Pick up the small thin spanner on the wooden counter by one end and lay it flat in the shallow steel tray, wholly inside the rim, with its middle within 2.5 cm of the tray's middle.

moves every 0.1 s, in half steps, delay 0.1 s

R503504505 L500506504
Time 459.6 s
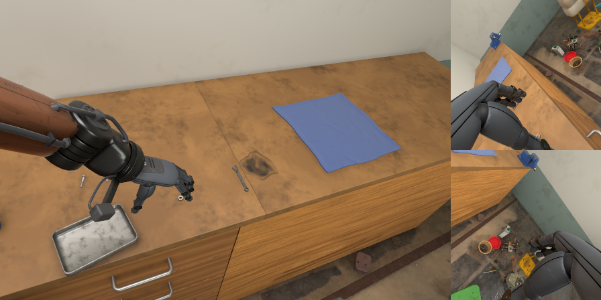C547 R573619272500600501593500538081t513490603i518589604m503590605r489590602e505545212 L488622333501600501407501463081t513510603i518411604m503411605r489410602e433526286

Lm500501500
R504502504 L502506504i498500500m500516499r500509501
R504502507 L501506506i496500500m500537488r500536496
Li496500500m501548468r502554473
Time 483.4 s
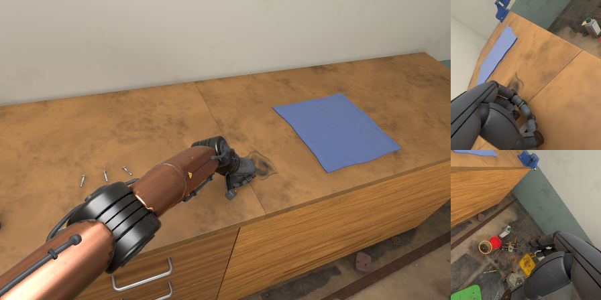C547 R573620272500600501593499538081t513490603i518589604m503590605r489590602e505545212 L535672383503600507415507448003t514475591i516456591m505463561r491466554e477602311

Lt502478487i504519485m500500497r500500498
Lt503478487m500500497r500500498
Li505520484r500500498
Lt503479486m500500497r500500498
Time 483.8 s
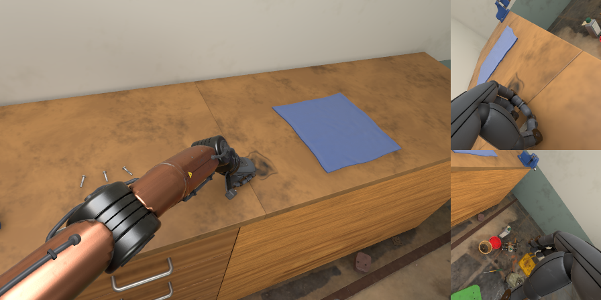C547 R573620272500600501593499538081t513490603i518589604m503590605r489590602e505545212 L535671383503600507415507448003t514475592i516456592m505463557r491466551e477602311

hold
Lm500500498r500499498
L510508520m500500498r500499498
L510500520
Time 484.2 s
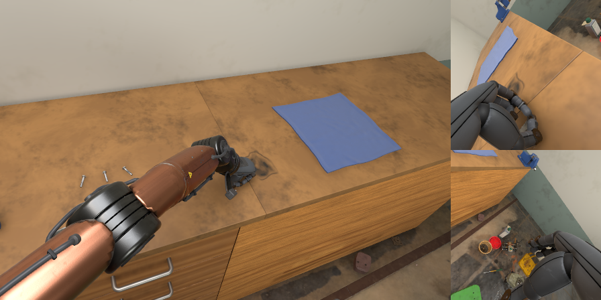C547 R573620272500600501593499538081t513490603i518589604m503590605r489590602e505545212 L535671383503600507415507448003t515475592i516456592m505463555r491465549e477602311

L509486518m500499498r500499498
L509470518
L508458516
L502448513t502478484
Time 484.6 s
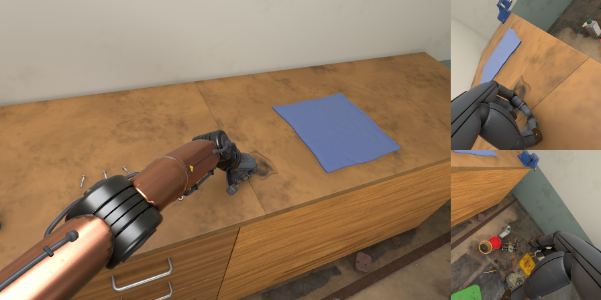C547 R573620272500600501593499538081t513490603i518589604m503590605r489590602e505545212 L535665383503600507415507448003t515475592i516456592m505462553r491464547e478596311

L492442506498500501500e501378484
L471448492e484358481
L452458479498498501500t502478483i504518486
L444476472498486501500t503477482i502512493
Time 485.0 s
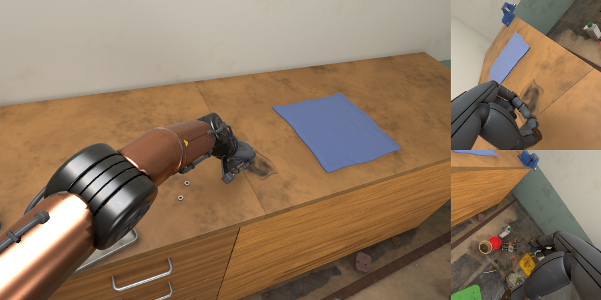C547 R573620273500600501593500538081t513490603i518589604m503590605r489590602e505545212 L528653380503600507415506447000t514467589i520471578m505462553r491464547e475576310

L445494474500474500500t502487494i498496509m500500501
L454506480498472501500t503487494i498496509m500500502r500500501
L477506494498484501500t503491496i498494509
L497504504t502502501i497487511m500501504r500501503
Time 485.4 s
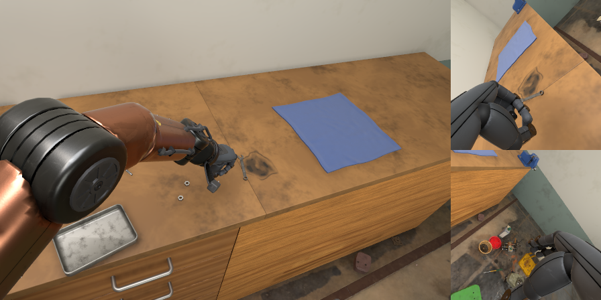C547 R573620272500600501593500538081t513490603i518589604m503590605r489590602e505545212 L518652374502600508425507434000t512464590i519470581m505462554r491464548e469563308

Lm500501505r500502505
Lt503502500m500501505r500502505
R503502505 L505502511m500500504r500501504
Lm500500503r500500503
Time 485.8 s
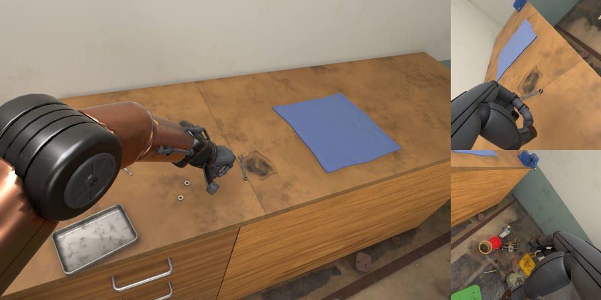C547 R573620273500600501593500538081t513490603i518589604m503590605r489590602e505545212 L518652374502600507425507434000t511467592i518467583m505464560r491466553e469562308

hold
Lm500500502
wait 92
L521506519
L536510527500500500500t503503499i497488507
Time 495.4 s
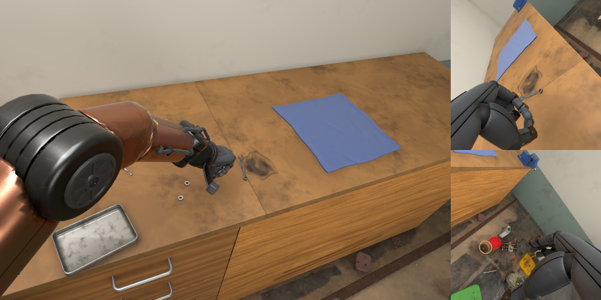C547 R573620273500600501593499538081t513490603i518589604m503590605r489590602e505545212 L518652374502600507425507434000t511468592i518465585m505464562r491466555e471564308

L544514530506508504500t503508499i496481507
R504504504 L544512530513516505500t503511499i496478506
L541512529516522505500t502509500i498484502
L538512528517526507500
